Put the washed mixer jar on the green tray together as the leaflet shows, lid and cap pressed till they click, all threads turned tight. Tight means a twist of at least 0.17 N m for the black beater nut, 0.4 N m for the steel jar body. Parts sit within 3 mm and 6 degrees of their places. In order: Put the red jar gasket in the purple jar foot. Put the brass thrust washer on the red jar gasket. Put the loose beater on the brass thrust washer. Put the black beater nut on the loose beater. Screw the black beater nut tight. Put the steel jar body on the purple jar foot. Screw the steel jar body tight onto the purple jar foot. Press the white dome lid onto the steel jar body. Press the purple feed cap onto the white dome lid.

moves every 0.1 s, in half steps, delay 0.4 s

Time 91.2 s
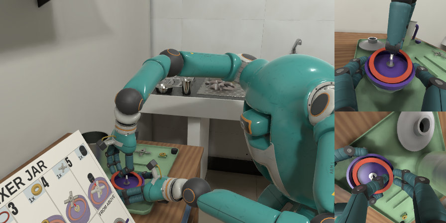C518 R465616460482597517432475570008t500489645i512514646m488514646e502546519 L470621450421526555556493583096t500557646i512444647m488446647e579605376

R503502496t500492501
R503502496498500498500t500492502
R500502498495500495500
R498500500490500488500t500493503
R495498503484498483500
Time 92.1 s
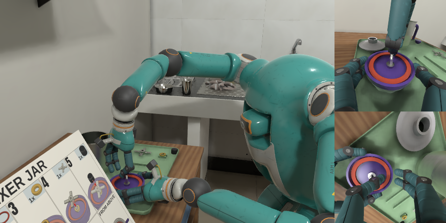C518 R464615461488599511431484571021t500478646i512517646m488516646e500547523 L470621450421526555556493583096t500557646i512444647m488446647e579605376

R495518505
R498518502
R498516500
R498512502
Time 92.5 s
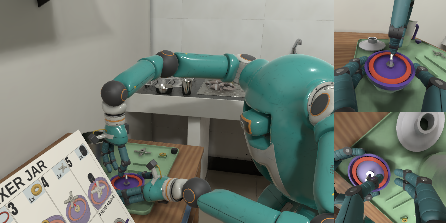C518 R462616463498600501430498572022t500478646i512517646m488516646e498549528 L470621450421526555556493583096t500557646i512444647m488446647e579605376

hold
R500506502
Rt500501500
hold
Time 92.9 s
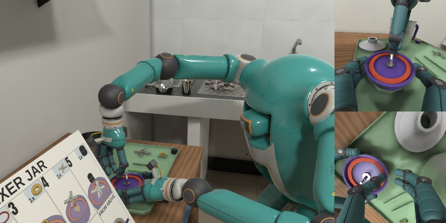C518 R461619463500600500430500572018t500481646i512517646m488516646e497551528 L470621450421526555556493583096t500557646i512444647m488446647e579605376

R501494504t500493500i500507500m500508500
R506474511t500491500
R520462525501506506500
R540468542502516514500t500497500m500503500
R552480556505522519500
R561492566504528525500t500501500
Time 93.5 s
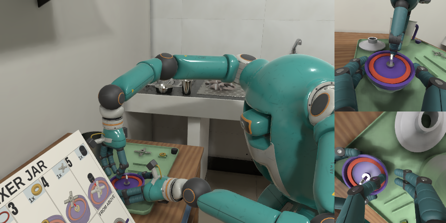C518 R462618464500600500430500572020t500481646i512518646m488517646e497551529 L470621450421526556556493583096t500557646i512444647m488446647e579605376

R568500571502532529500t500501500e507446562
R574502576501534531500
R575504578501536533500
R577506580497536534500
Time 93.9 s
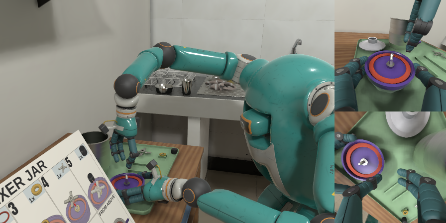C518 R470612474488599503440490580033t500474646i512524646m488524646e496539546 L470621450421526555556493583096t500557646i512444647m488446647e579605376

R577508580495534536500
R571508577495532534500
R563508568493530531500e503492482
R543512551495522521500
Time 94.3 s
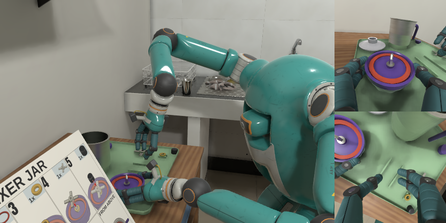C518 R483612489468594509463479591032t500475646i512524646m488524646e498530554 L470621450421526555556493583096t500557646i512444647m488446647e579605376

R524514532496512512500
R511512518499506506500
R505506509
R501504504500502500500
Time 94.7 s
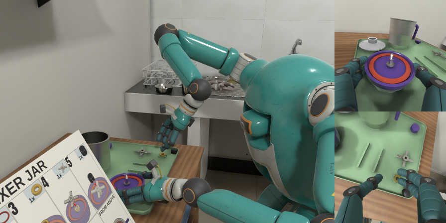C518 R498613506446583514491478597032t500475646i512524646m488524646e499527555 L470621450421526555556493583096t500557646i512444647m488446647e579605376

R500502502500502500500
R500500500
hold
hold
